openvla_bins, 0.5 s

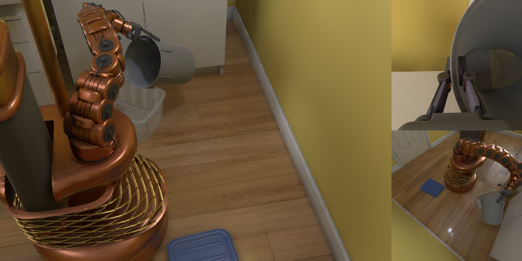R -179 -407 2022, 90 33 29, -41 85 33, 5. Camera 1674, -1 -68 -73

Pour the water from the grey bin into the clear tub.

109 138 129 152 140 106 0
